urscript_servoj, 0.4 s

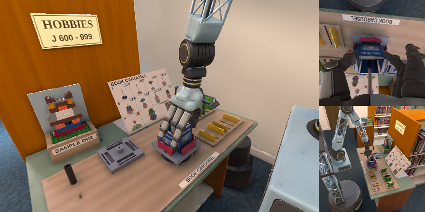R joints -24 18 -24 145 32 15 -114, 456 18 157, 9 2 -100, 9 100 3, 70, tips 0 -49 175, 30 100 175, 0 44 177, -30 103 173. Torso joints 550. Camera 182 450 499, 62 -66 -43, -74 -67 -5
servoj([-0.4183, 0.3117, -0.4160, 2.5309, 0.5502, 0.2680, -1.9831])
rq_move(139)
set_thumb([0.000, -0.049, 0.175])
set_index([0.030, 0.100, 0.175])
set_middle([0.000, 0.044, 0.177])
set_ring([-0.030, 0.103, 0.173])
set_torso([0.550])

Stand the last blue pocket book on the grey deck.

servoj([-0.3990, 0.3174, -0.3979, 2.5323, 0.5619, 0.2582, -1.9970])
rq_move(164)
set_thumb([0.000, -0.027, 0.172])
set_middle([0.000, 0.014, 0.170])
set_ring([-0.030, 0.108, 0.170])
